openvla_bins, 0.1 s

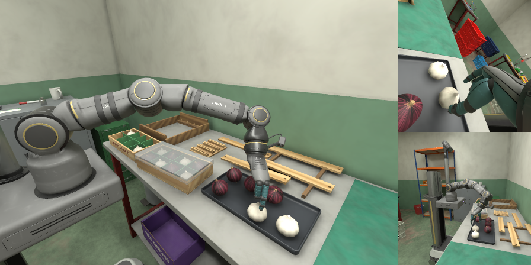R 165 175 512, 4 92 39, -17 39 -90, 40, tips 13 3 105, 13 75 106, 5 36 62. Base. Camera 1204, -4 -92 -38

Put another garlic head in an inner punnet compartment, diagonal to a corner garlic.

128 128 128 128 128 128 129 128 128 128 128 128 128 128 128 128 128 128 128
